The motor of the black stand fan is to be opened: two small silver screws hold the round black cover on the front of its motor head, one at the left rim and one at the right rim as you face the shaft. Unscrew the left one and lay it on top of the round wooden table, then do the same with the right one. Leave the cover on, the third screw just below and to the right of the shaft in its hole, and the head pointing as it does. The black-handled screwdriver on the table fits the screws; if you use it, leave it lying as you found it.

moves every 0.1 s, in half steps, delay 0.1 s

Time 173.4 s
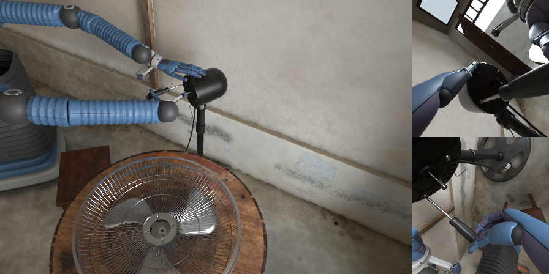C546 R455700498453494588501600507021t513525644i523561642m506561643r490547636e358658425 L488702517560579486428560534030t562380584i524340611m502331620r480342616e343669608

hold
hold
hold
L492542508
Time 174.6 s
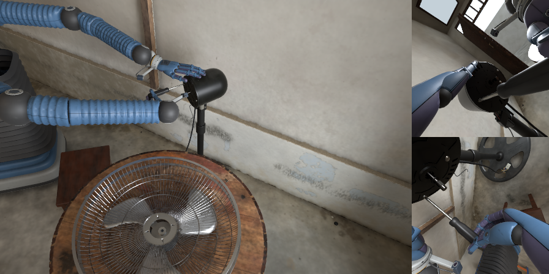C546 R455701498453494588500600507021t513525644i523561642m506561643r490547636e359658426 L488703517559579486428560534032t562380584i525337608m502329617r480339613e343671609

R508496510 L489548511
R509494511r501497498 L489548511m499522519
Rr501496499
hold
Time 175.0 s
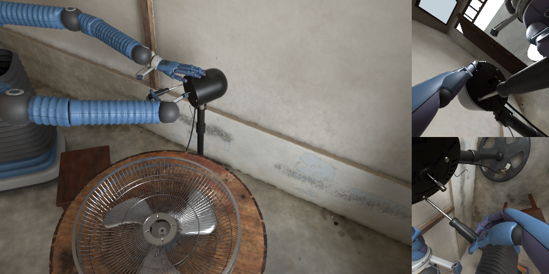C546 R455701498453494588500600507021t512525644i523561642m506562643r489548635e359658426 L488704517559580487427559535034t562380584i525336607m502327615r480338612e343672609

R511494511 L491548510
hold
hold
R509492511493502494500
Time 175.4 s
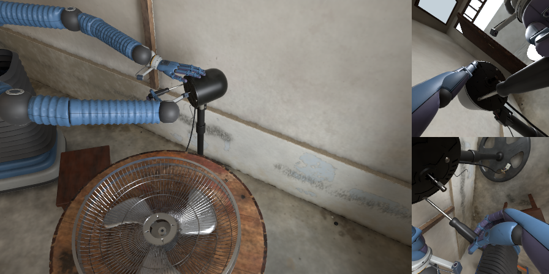C546 R455701498452494588500600507021t512525644i523561642m506561643r489547635e359658426 L488704517559580487427559535034t562380584i525335606m502327614r480337611e343672609

R509490511487502490500
R507488512485502489500
R508490510485502489500
R508490510485504489500
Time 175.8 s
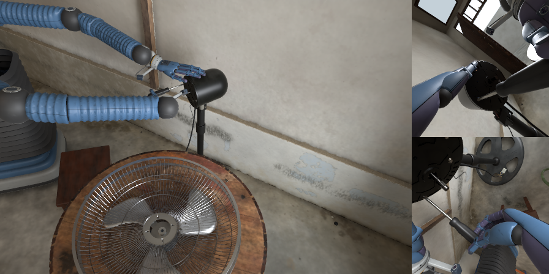C546 R455701498453502588505600500021t512525644i523561642m506561643r489547635e358655425 L488704517559580487427559535034t562380584i525335606m502326614r481337611e343672609

R508490510484504487500
R508490510484502487500
R508492510482502488500
R507492512482502488500
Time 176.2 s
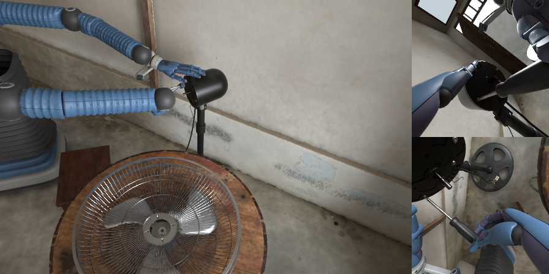C546 R455701498454516588512599489021t512525644i523561642m506562643r489547635e357650424 L488704517559580487427559535034t562380584i525335606m502326614r481337611e343672609

R508490510484502487500
R508490510482504488500
R508492510482504488500
hold
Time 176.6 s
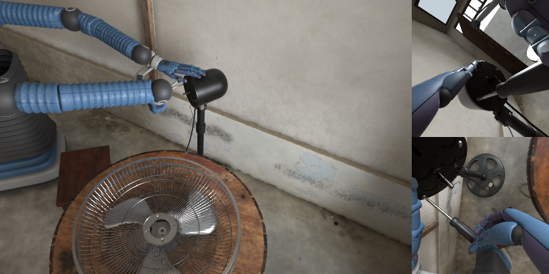C546 R455701499457529585518596477022t512525644i523562643m506562644r489547635e355645423 L488704517559580487427559535034t562380584i525335606m502326614r481337611e343672609

hold
hold
R510494509
hold
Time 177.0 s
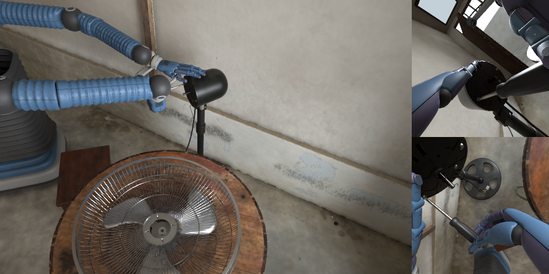C546 R455701499458533584520594473022t512526644i523562643m506562644r489548636e354643423 L488704517559580487427559535034t562380584i525335606m502326614r481337611e343672609

R511492511
hold
R511494511492502492500
R511494511487502490500
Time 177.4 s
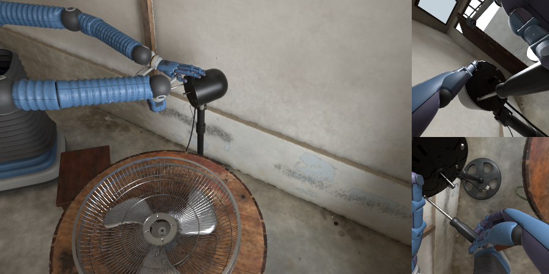C546 R455701499458533584520594473022t512526644i523562643m506562644r489548635e355643423 L488704517559580487427559535034t562380584i525335606m502326614r481337611e343672609

R511490511487502488500
R511490511487502488500
R508492510487502488500
R509492511485502489500
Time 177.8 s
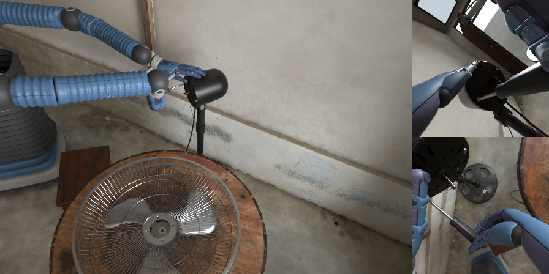C546 R455701499460542582525591465022t512526644i523563643m506563644r489548636e354640423 L488704517558580487427559535034t562380584i525335606m502326614r481337612e343672609

R508490510485502489500
R508492510487502490500
R510494509490502491500
hold
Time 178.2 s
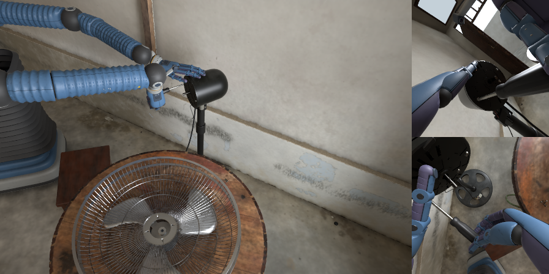C546 R455701499463551578529586458022t512526644i523563643m506563644r489548636e353637423 L488704517558580487427559535035t562380584i525335606m502326614r481337612e343672609

hold
hold
hold
hold
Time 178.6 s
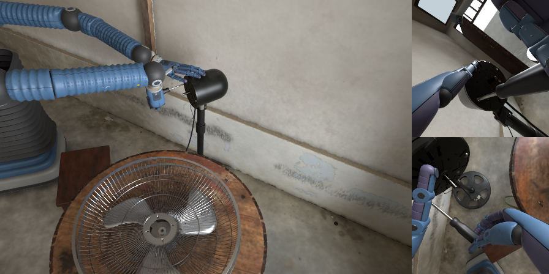C546 R455701499464553577530584455021t512526644i523562642m506562643r489548636e352636423 L488704517559580487427559535034t562380584i525335606m502326614r481337612e343672609

R510492509496500495500 L492548512
R508492510490502491500
R507490512487502490500 L491548515
R509490511487502488500
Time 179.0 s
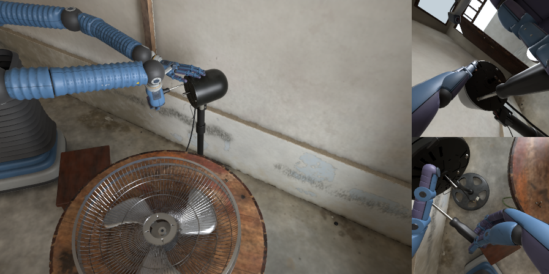C546 R455702499465557575531582452021t512526644i523562642m506562643r489548636e352634423 L488704517559580487427559535035t562380584i525335605m502326614r481337611e343672609

R509492511487500488500
R509492511487502490500 L492550512
R507492512487502490500
R509492511487502490500
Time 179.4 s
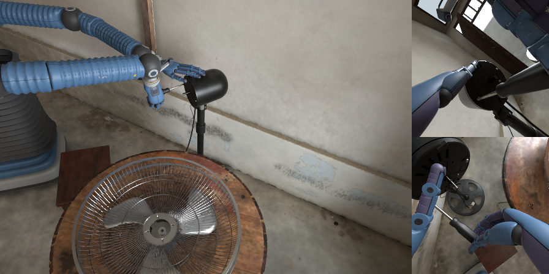C546 R455702499470566569536575444021t512526644i523562642m506562643r489548636e351630424 L488704517559580487427559535035t562380584i526335605m502326614r481337611e343672610

R509492511487500490500 L492548512
R509492511487500490500
R509490511487502488500
R509492511487502490500
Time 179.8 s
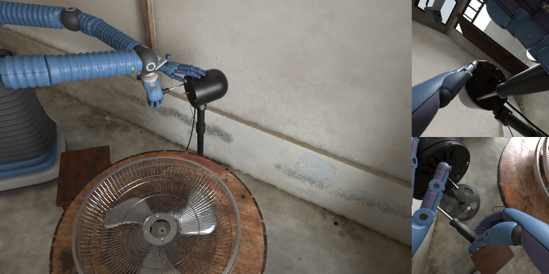C546 R455702500474574562539567437021t512526644i523562642m506562643r489548636e350626425 L488704517559580487427559535035t562380584i526335605m502326614r481337611e343672610

R509492511491500493500
hold
hold
R510494509501500497500
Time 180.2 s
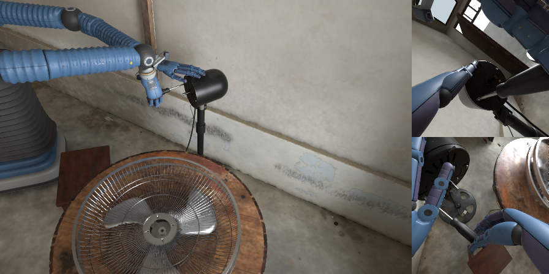C546 R455702500477579557541561432021t512526644i523562642m506562643r489548636e350623426 L488704517559580487427559535035t562380584i526335605m502326614r481337611e343672609

hold
hold
R511488511500500500500 L495544513500496515500
R513486510499500503500 L496538512498496516500
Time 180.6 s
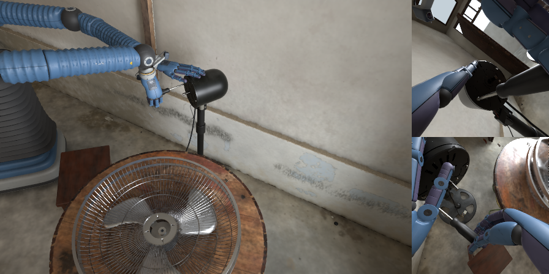C546 R455702500477579557541561432021t512526644i523562642m506562643r489548636e350623426 L488704517559580487427559535035t562380584i526335605m502326614r481337611e343672610

R513484512 L497536514499496518500
R513484510498500501500 L500532515499496518500
R513482510497500503500 L501528517499494518500
R513484510497498503500 L502528516497494519500
